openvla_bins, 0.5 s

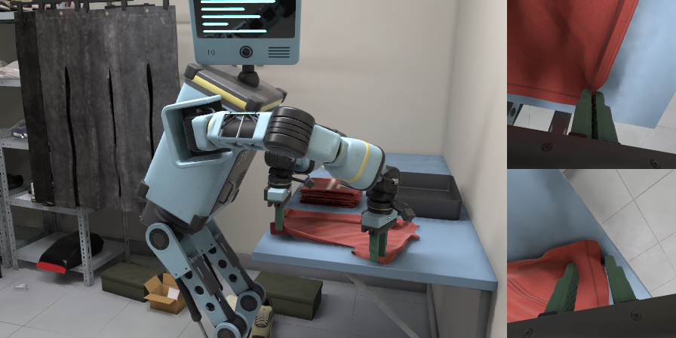R 327 225 1235, 1 97 23, -65 18 -74, 34. L 77 167 1386, 0 97 24, -28 23 -93, 3. Base. Camera 1361, 0 -97 -25

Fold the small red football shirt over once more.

128 132 129 128 128 128 78 128 128 128 128 128 128 10 128 128 128
